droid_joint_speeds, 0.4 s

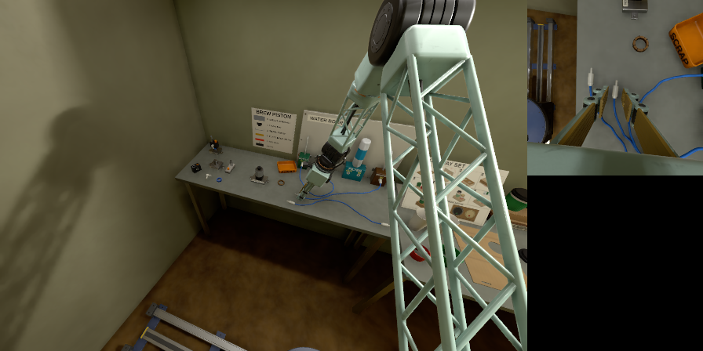R joints -13 53 106 48 21 -114, 781 263 788, 4 28 -96, 99 -14 0, 35. Torso joints 154. Base. Camera 58 237 1588, 68 23 -69, 32 -95 0

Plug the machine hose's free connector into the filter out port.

[0.00, 0.00, 0.00, 0.00, 0.00, 0.00, 1.00, 0.000, 0.000, 0.000, 0.000]
